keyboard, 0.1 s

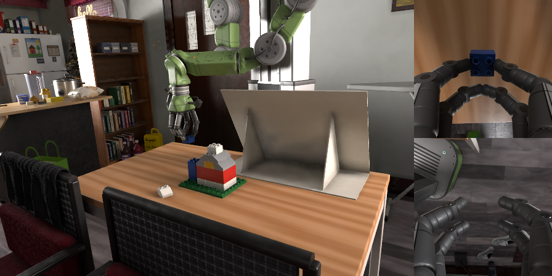R -151 237 1440, 0 100 0, -85 0 53, 40, tips 19 -28 147, 18 28 147, -18 28 147, -18 -28 147. L -98 259 1036, 0 100 1, -65 1 -76, 24, tips 19 19 145, 18 -21 146, -18 -5 140, -18 5 140. Base. Camera 358, -2 25 97, 100 6 0

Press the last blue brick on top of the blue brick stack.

R> x1 L> d3 r6 s27 x15
